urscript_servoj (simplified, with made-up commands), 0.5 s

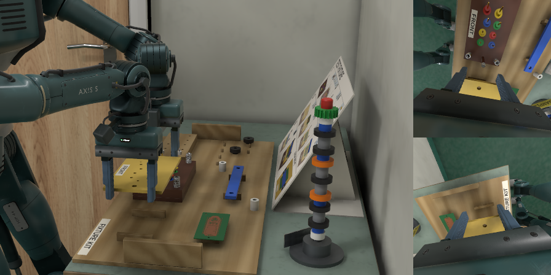R joints 60 52 -76 114 68 -89 -29, 397 -219 118, 0 -4 -100, -100 1 0, 66. L joints 58 10 -75 94 58 -102 -14, 400 -15 117, 0 4 -100, 100 -1 0, 66. Torso joints 450. Base. Camera 668 -1205 557, -13 94 -31, 99 14 1
right: servoj([1.0420, 0.9066, -1.3316, 1.9853, 1.1853, -1.5620, -0.5088])
right: rq_move(102)
left: servoj([1.0070, 0.1715, -1.3025, 1.6336, 1.0052, -1.7741, -0.2468])
left: rq_move(102)
set_torso([0.450])
set_base([0.000, 0.000, 0.0000])

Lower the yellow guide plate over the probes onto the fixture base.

right: servoj([1.0599, 0.7260, -1.3349, 1.9686, 1.1771, -1.6072, -0.3715])
left: servoj([1.0015, 0.3289, -1.2716, 1.7761, 1.0540, -1.7536, -0.2631])
left: rq_move(103)
set_torso([0.448])
set_base([0.000, 0.000, -0.0001])
